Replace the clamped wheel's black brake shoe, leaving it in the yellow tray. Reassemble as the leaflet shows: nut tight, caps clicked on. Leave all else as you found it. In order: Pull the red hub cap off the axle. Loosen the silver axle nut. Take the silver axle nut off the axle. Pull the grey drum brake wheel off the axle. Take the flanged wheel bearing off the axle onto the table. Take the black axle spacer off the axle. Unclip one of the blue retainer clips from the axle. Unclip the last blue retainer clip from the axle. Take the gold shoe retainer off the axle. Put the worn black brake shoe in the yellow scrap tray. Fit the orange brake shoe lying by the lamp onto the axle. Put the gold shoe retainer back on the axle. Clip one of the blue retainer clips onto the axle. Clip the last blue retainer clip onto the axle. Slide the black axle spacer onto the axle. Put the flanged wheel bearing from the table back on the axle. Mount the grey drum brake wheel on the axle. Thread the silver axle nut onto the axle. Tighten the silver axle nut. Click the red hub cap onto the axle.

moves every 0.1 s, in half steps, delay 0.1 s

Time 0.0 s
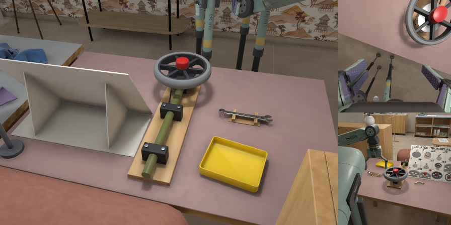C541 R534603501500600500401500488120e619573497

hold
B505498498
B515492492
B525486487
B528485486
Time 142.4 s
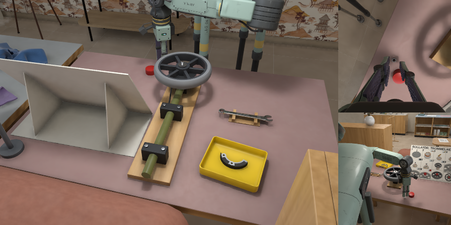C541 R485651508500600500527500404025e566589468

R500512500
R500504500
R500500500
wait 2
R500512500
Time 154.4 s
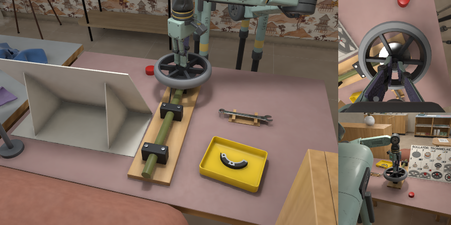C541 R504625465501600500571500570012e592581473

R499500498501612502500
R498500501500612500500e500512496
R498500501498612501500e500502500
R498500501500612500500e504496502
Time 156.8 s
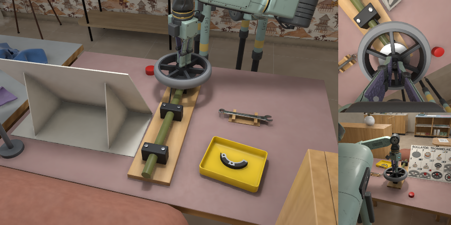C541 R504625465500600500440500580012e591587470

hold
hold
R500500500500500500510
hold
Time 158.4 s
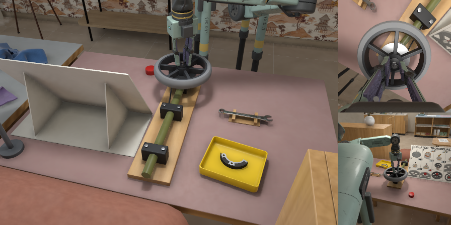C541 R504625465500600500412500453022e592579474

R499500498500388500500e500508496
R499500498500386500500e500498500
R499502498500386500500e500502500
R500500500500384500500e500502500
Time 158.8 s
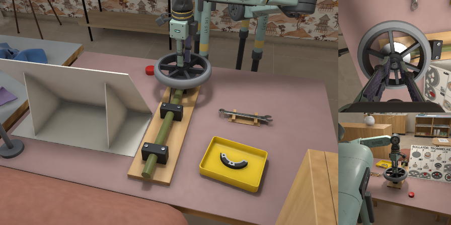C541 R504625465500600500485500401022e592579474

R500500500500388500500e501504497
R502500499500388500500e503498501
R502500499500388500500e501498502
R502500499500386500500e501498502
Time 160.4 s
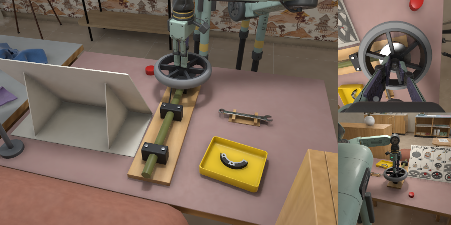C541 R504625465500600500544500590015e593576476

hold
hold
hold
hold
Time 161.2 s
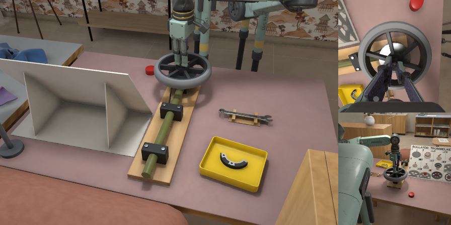C541 R504625465500600500544500590012e593576476

R499500498500602500500
R499500498500610500500
R499500498500612500500
R497500499500612500500
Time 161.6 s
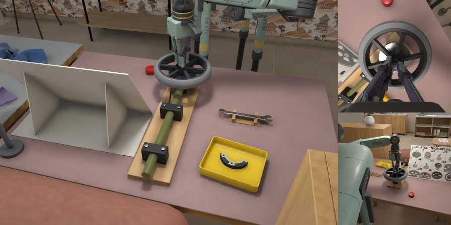C541 R504625465500600500593500536012e592585471

R498500501500612500500e496516493
R498500501500612500500e498508497
R498500501500614500500e501494502
R498500501500612500500
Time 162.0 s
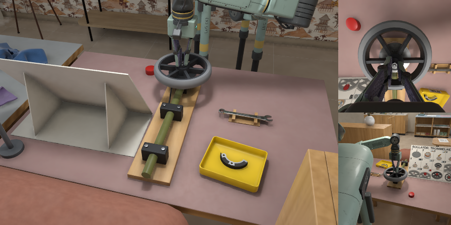C541 R504625464500600500594500465012e591588470

R498500501500612500500e501494502
R498500501500612500500
R498500501500614500500e501496502
R498500501500614500500e500500500
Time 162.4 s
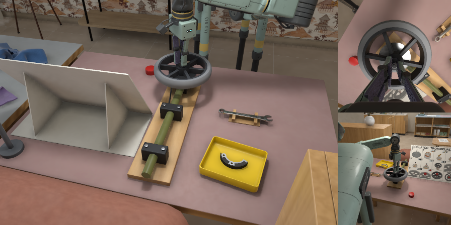C541 R504625465500600500538500407012e591588470

R499500503500612500500e502494503
R501500502500612500500e500500500
R501500502500612500500e502504499
R501500502500614500500e500502500
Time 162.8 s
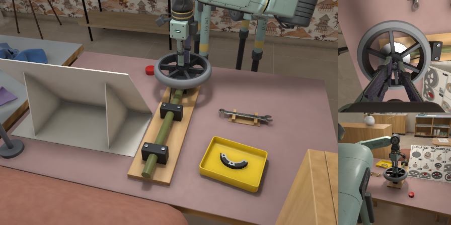C541 R504625465500600500448500415012e591588470

R501500502500612500500e501498502
R501500502500612500500e501496502
R501500502500614500500e503498501
R501500502500612500500e503498501
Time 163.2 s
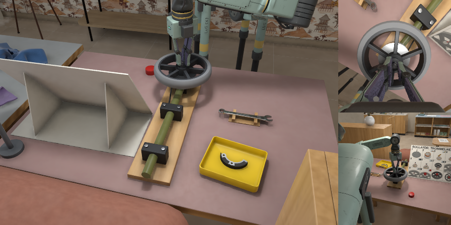C541 R504625465500600500402500481012e591587470

R500500500500614500500e501508497
R500500500500612500500e503500501
R500500500500602500500
R500500500500586500500
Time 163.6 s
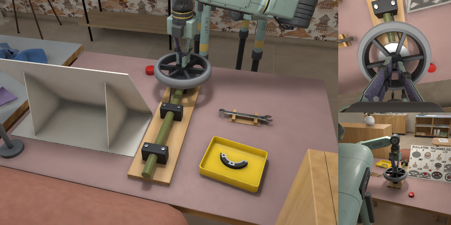C541 R504625465500600500414500551012e591588470

R500500500500558500500
R500500500500526500500
hold
hold
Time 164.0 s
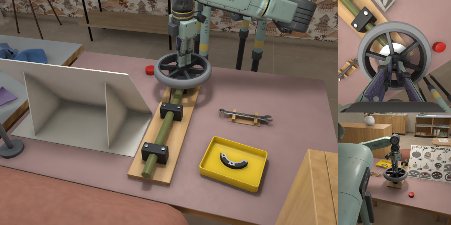C541 R504625465500600499444501583012e590591469

R500500500500500500510
hold
hold
hold
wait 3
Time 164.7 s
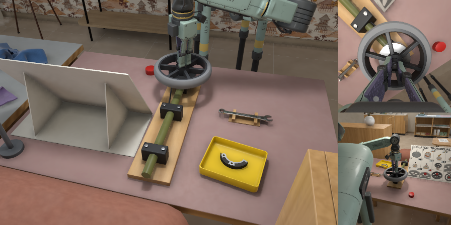C541 R504625465500600499445501583016e590591469

hold
R500500500500492500500
R500500500500454500500e505480508
R500500500501412502500
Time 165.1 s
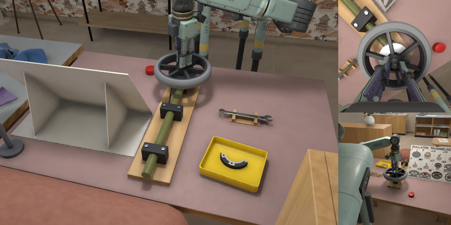C541 R504626465500600500434500575022e591589470

R500498500501390502500
R500500500500386500500
R498500501500388500500
R498500501500388500500e503472512
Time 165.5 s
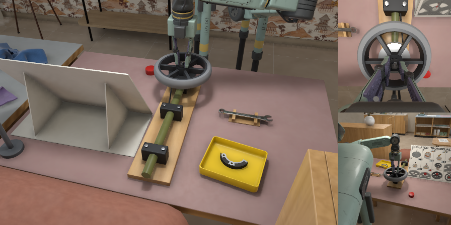C541 R504626465500600500401500513022e592583472

R500500500500388500500e502484506
R499500498501386502500e501496502
R499500498501386502500e501498502
R500500500500388500500e498508497
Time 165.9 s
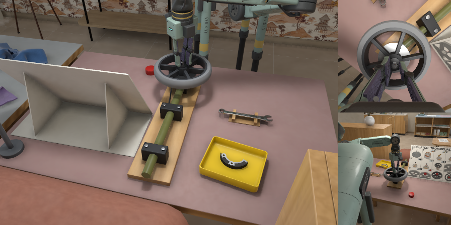C541 R504626465500600500430500428022e593579474

R500500500500388500500e500500500
R500500500500388500500e499502498
R501498497500386500500e499494503
R499500498500388500500e500502500
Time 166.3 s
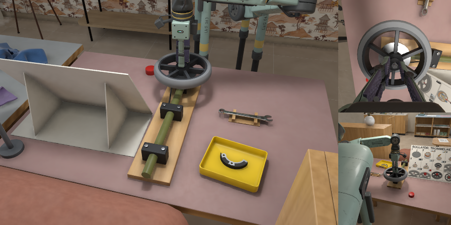C541 R504625465500600500506500400022e592579474

R502500499500388500500e500502500
R500500500500386500500e501506497
R502500499500386500500e501496502
R500500500500386500500e502500499
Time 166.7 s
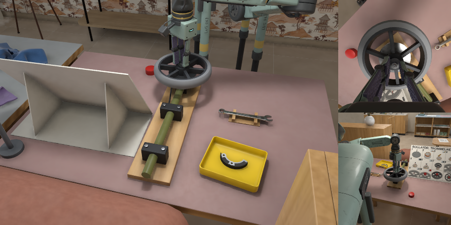C541 R504625465500600500570500429022e592579474

R502500499500386500500e504496502
R500500500500386500500e501498502
R503500501500386500500e501508497
R501500502500388500500e502504499
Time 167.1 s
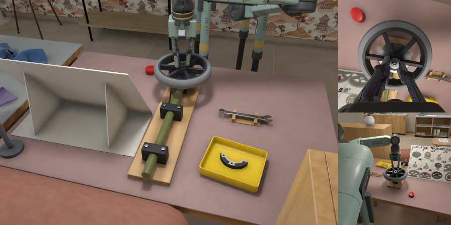C541 R504625464500600500599500515022e593579474

R500500500500388500500e500500500
R500500500500392500500e499494503
R500500500500406500500
R501500502500428500478
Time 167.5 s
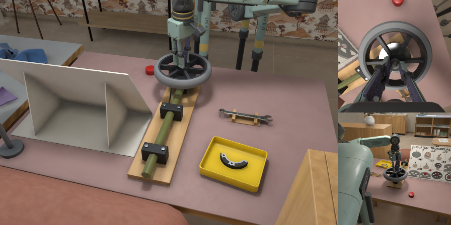C541 R504626465500600500566500575022e593579474

R500500500500458500500e502488506
R500500500
hold
hold
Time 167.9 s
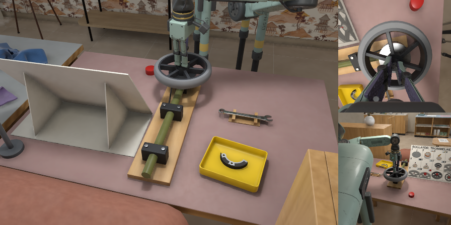C541 R504626465500600500544500590013e593576476

hold
hold
hold
R500500500500508500500
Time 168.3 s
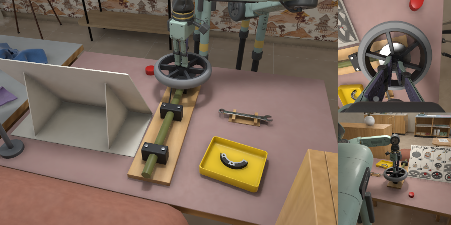C541 R504626465500600500545500590012e593576476

R500500500500546500500
R499500498500588500500
R499500498500608500500
R497500499500612500500e490546478
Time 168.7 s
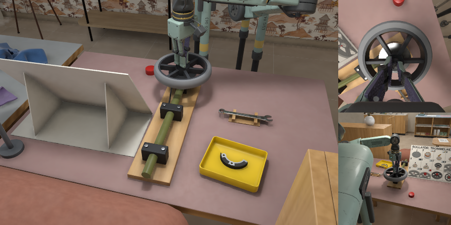C541 R504626465500600500578500562012e593579474

R498500501500610500500
R498500501500612500500e493524490
R498500501500614500500e498508497
R498500501500614500500e498508497
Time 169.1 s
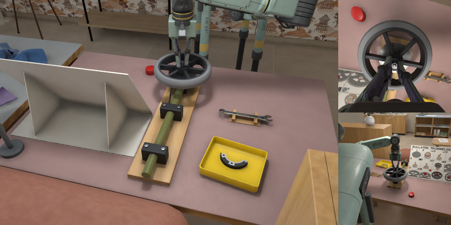C541 R504626464500600500597500476012e591587470

R498500501500614500500e500500500
R498500501501614502500e500500500
R498500501500614500500e501496502
R498500501500612500500
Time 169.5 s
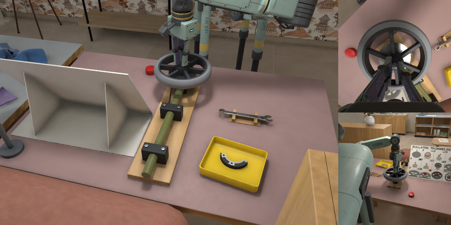C541 R504626464500600500556500417012e591588470

R499500503500614500500e503500501
R501500502500614500500e500500500
R501500502500614500500e502492503
R501500502500614500500e500502500
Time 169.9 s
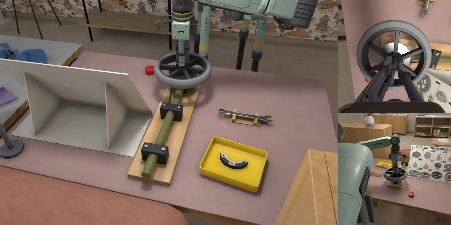C541 R504626465500600500477500403012e591588470

R501500502500614500500e500500500
R501500502502614499500e499502498
R501500502500612500500e501496502
R501500502500612500500e501498502
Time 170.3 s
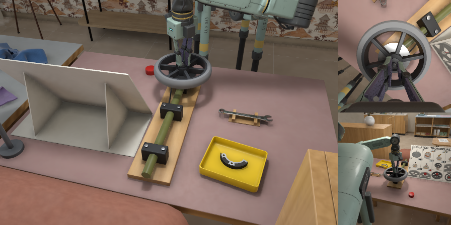C541 R504626465500600500408500462012e591588470

R500500500500612500500e501496502
R500500500500614500500e500500500
R500500500500614500500e498508497
R502500499500608500500e500500500
